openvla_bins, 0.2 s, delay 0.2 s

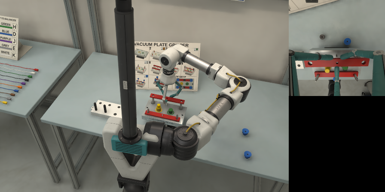R 128 29 1619, 3 74 67, 67 48 -56, 29, tips 0 -19 166, 17 8 166, -22 13 168. Base. Camera 1246, -2 -73 -68

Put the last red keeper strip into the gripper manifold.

128 130 130 128 128 128 20 128 128 128 128 128 128 128 128 128 128 128 128
